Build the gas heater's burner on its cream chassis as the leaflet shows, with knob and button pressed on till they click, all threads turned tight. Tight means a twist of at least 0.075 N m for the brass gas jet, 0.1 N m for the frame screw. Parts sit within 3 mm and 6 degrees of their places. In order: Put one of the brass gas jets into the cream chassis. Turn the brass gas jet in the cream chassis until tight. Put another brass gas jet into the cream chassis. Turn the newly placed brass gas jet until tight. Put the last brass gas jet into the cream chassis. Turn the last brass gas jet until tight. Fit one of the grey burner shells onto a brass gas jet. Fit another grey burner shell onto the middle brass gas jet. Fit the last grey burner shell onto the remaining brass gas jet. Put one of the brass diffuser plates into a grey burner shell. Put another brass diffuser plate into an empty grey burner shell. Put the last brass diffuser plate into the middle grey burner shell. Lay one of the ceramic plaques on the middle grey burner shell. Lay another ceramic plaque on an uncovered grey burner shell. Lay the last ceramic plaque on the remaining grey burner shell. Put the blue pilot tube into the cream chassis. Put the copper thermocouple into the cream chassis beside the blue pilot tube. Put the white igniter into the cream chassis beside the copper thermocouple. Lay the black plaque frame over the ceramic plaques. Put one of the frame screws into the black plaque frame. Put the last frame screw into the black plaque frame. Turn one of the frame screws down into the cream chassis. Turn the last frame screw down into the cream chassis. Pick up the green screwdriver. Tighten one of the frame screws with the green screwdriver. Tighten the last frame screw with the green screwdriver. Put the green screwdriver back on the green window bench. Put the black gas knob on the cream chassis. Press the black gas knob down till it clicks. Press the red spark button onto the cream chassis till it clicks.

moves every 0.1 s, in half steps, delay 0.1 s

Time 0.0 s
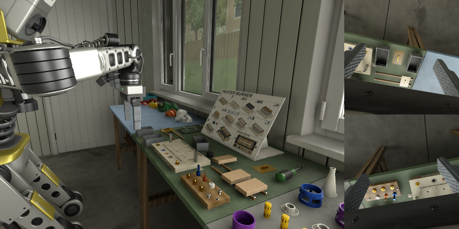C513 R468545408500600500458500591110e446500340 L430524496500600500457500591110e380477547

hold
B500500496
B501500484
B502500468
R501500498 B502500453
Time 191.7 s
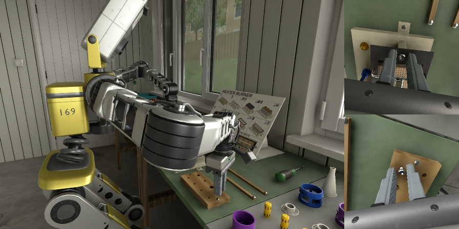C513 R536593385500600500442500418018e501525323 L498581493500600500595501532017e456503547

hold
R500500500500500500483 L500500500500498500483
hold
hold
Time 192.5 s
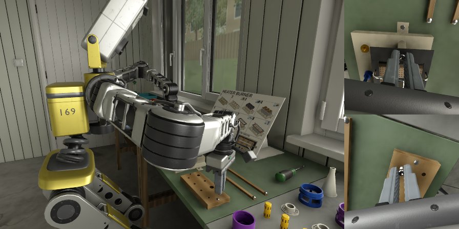C513 R536591385500600500443500418010e501525323 L498581493500600500598501519010e456503547

R488432547499456502500 L500500500499618497500e497504503
R483436577499436502500 L500500500498620499500
R481450595500428500500 L500500500500620500500
R478464603500428500500e575508574 L502500501501622498500
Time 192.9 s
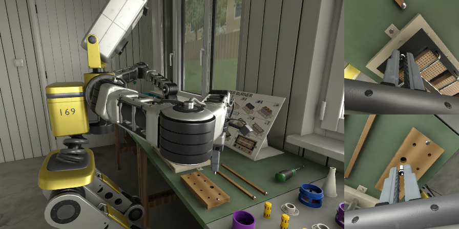C513 R534577396500600500474500403010e506525327 L498581493500600499578500438010e456505548

R476474607500428500500e574504582 L502500501501622498500
R478482607500428500500 L502500501500620500500e499502502
R478488609501430503500 L503500499500620500500
R478494603501434503500 L503500499498620499500
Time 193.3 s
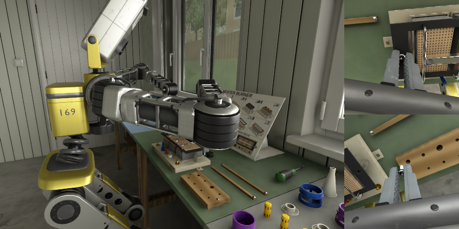C513 R529572419500600499528499404010e522527345 L498581493499600500501500400010e456506548

R480504591500440500500 L503500499499622497500e497502503
R484512569503454499500 L503500499499622497500
R491520541502470501500 L501500498498620499500
R497520518502484501500 L501500498498620499500
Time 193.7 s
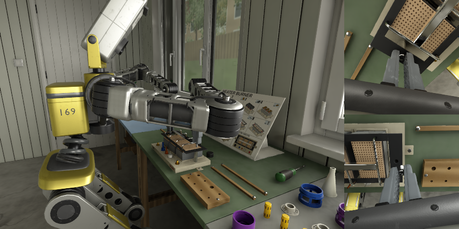C513 R524573437500600500563500422010e530528365 L498581493500600500423500436010e455507548

R500512506 L501500498498620499500e500502500
R500502500500498500500 L501500498500622500500
L501500498500622500500
R500500500 L501500498498620499500
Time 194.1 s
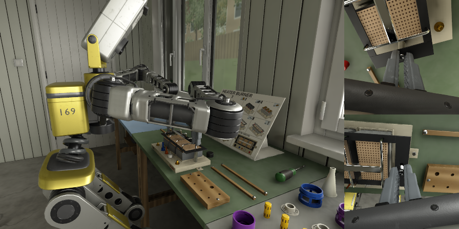C513 R524575438499600500567500425010e531530367 L498581493500600500402500519010e455508548

L499500497498620499500e497502503
L499500497498620499500
L499500497500622500500
L499500497500622500500
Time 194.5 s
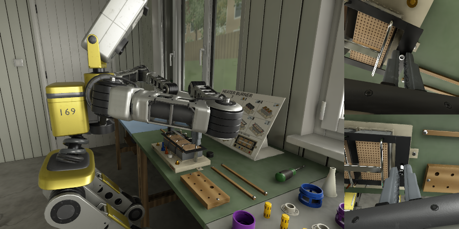C513 R524575438499600500567500425010e531530367 L499581493500600500463500593010e455509549

L499500497500620500500e499502502
L498500499500620500500
L498500499500622500500
L498500499500594500500e500500500
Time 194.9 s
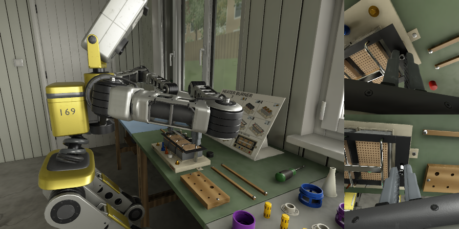C513 R524575438499600500567500425010e531530367 L499581493500600500538500592010e455510549

L498500499500546500500
L500500500500514500500
hold
hold
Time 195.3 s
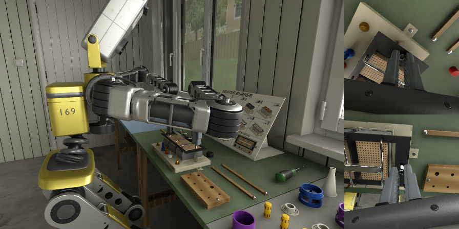C513 R524575438499600500567500425010e531530367 L499581493500600500566500575010e455510549

hold
R500502500501500498500
R500506500501500496500
R498510499500500496500
R500510500
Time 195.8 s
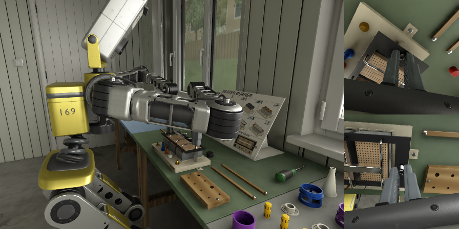C513 R524576438501600500567499425010e530530366 L499581493500600500566500575010e455510549

R500508500501500498500
R500508500
R500510500
R500510500
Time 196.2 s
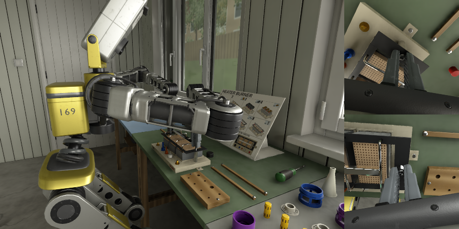C513 R524578438502600500566499425010e530531366 L499581493500600500566500575010e455510549

R500510500
R500510500
R500510500
R500510500
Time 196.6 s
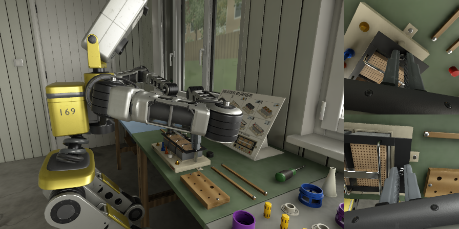C513 R524580438502600500566499425010e530532366 L499581493500600500566500575010e455510549

R500508500
hold
R500502500
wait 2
R500502500500546500500 L500500500500500500510
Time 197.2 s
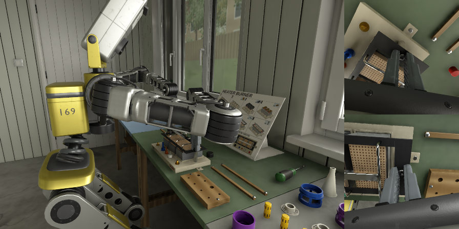C513 R524581438502600500566499425010e530532366 L499581493500600500566500575010e455510549

R501502498502592501500 L500500500500492500505
R501502498502612501500 L500500500500450500500
R501502498503616499500 L500500500500406500500
R501502498503616499500 L500500500499384502500e501494498
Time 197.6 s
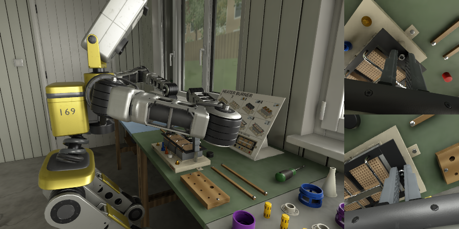C513 R524581438502600500509500400010e530534366 L499581493500600500545500589015e455510549

R501502498502614501500e499506497 L500500500499380502500
R499502497502614501500 L500500500500378500500
R499502497502614501500 L498500499500378500500
R499502497502614501500 L500500500500380500500
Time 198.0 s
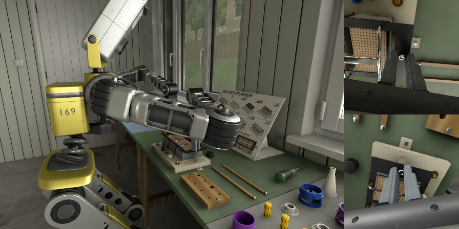C513 R524581438502600500432502427010e529536366 L498581493500600500460500592015e455509549

R499502497502614501500 L501500498500380500500e500496500
R499502497502614501500 L501500498500380500500
R499502497503614499500 L500498500499378502500e501488496
R498502499502616501500 L500500500499378502500
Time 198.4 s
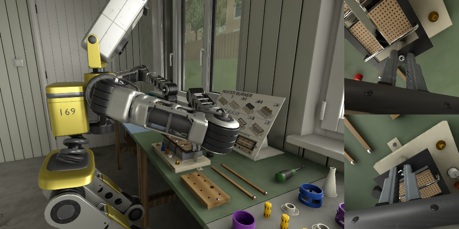C513 R524581438502600501400502501010e529538367 L498581493500600500404500527015e455509549

R496502499502616501500e499508504 L500500500500380500500
R498502499502614501500e503490499 L500500500500380500500
R498502499502614501500 L500498500500378500500
R498502499502614501500e501498498 L500500500500378500500
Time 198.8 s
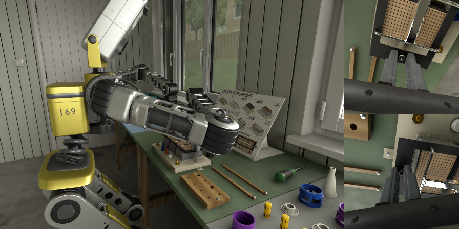C513 R524581438502600500434501575010e529539367 L498581493500600499418500442015e455507548

R498502499503614499500 L500500500500380500500
R497502501503614499500 L500500500500380500500
R497502501502614501500e502492501 L500500500499380502500e501490496
R497502501502614501500 L500500500499378502500
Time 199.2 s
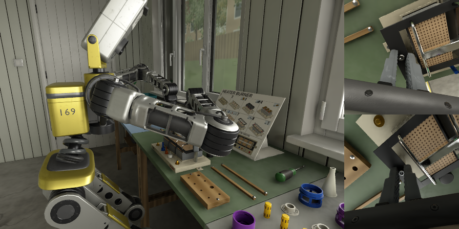C513 R524581438502600500512500599010e528540367 L498581493500600499493499400015e455507548

R499502502504614500500 L500498500500378500500
R499502502504614500500 L498500499500380500500
R499502502503606499500e497508501 L500500500500380500500e500492496
R499502502502568501500 L500500500499378502500
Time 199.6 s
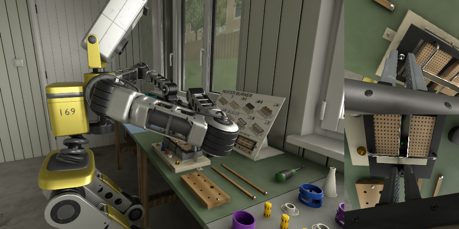C513 R524581438502600500581498558010e528540367 L498581493500600499573499431015e455505548

L500500500499378502500
R499502502501504498500 L500500500499380502500e501490496
L500500500502388501500
L500500500502428501500
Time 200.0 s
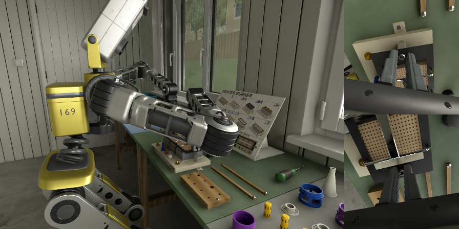C513 R524581438502600500591498540010e528541368 L498581493500600499599500513015e455504547

hold
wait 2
R500500500500500500500
hold
hold
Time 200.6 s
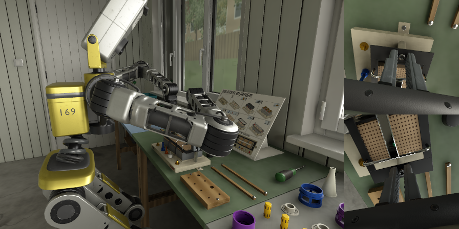C513 R524581438502600500592498540010e528541368 L498581493500600500594500533015e456503547

hold
R500500500500500500510 L500500500500498500485
R500500500500500500505
L500500500
hold
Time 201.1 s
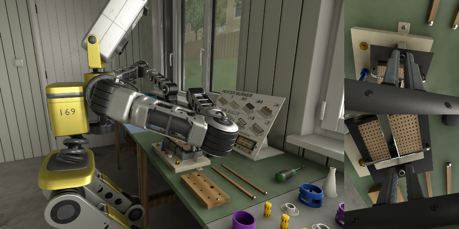C513 R524581438502600500592498540015e528541368 L498581493500600500594500534009e456503547

R500500500500480500500 L500500500500520500500
R500500500500436500500 L500500500500564500500
R500502500498398499500 L500500500500602500500
R500500500498382499500 L500500500498618499500
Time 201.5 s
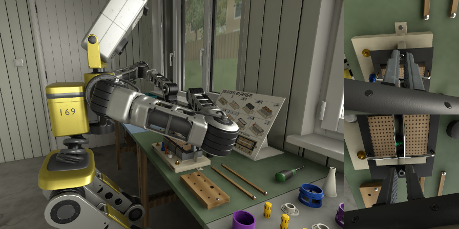C513 R524581438502600500575498566015e529540367 L498581493500600500600500504009e456503547

R500500500496378500500 L500500500498622499500e500506500
R500500500496378500500 L500500500501622498500
R500500500497378501500e503484497 L500500500501622498500
R501500498498380499500 L500500500500620500500
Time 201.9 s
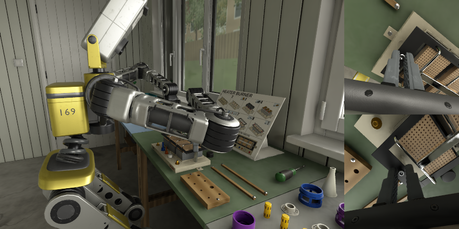C513 R524581438502600500485500599015e529537367 L498581493500600500557500418009e456505548

R500500500498380499500 L500500500500620500500
R500500500498380499500 L501500498500622500500e499500502
R500500500496378500500 L501500498498622499500
R500500500496378500500 L501500498498620499500
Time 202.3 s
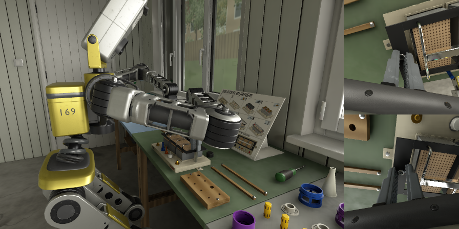C513 R524581438502600500420501561015e530535366 L498581493500600500483500401009e456506548

R500500500498380499500e503482499 L501500498498620499500
R501500498498380499500 L501500498499622497500
R501500498498380499500 L501500498499622497500e501502498
R500500500497378501500 L501500498500622500500
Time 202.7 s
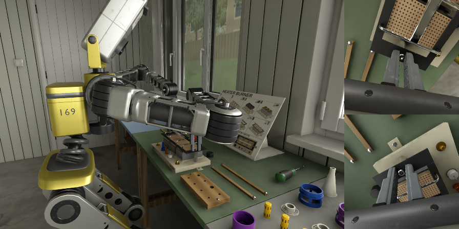C513 R524581438502600500403502476015e530532366 L498581493500600500413500451009e455508548

R500500500496378500500 L501500498500620500500
R500498500496380499500 L501500498498620499500
R500498500498380499500 L501500498498622499500e500502500
R501500498498380499500 L501500498500622500500
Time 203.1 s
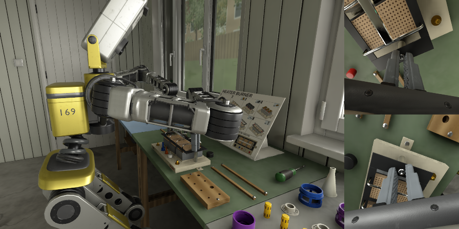C513 R524581438502600500467501406015e530531366 L498581493500600500411500546009e455509549

R503500499498380499500 L501500498500622500500
R502500501497378501500 L501500498500620500500
R500500500497378501500e502488501 L501500498498620499500e500502500
R500500500498380499500 L501500498498622499500
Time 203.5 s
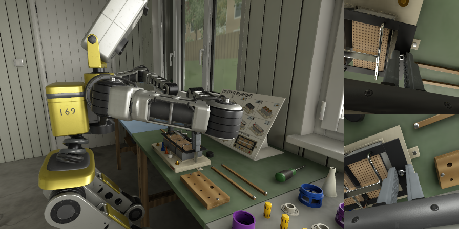C513 R524581438502600500543499410015e530530366 L498581493500600500469500595009e455510549

R500498500498380499500 L500500500500622500500
R500500500496378499500 L500500500501620498500e500502500
R500500500498398499500 L500500500501602498500
R500500500500444500500 L500500500500558500500
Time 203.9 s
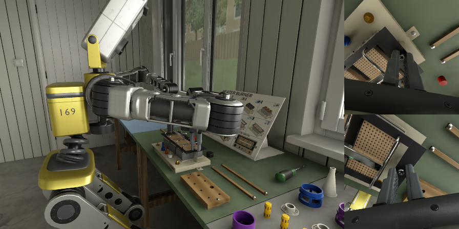C513 R524581438503600500597497475015e531528366 L498581493500600500553500585009e455510549

R500500500500482500500
L500500500500502500500
hold
R500500500500500500486 L500500500500500500510
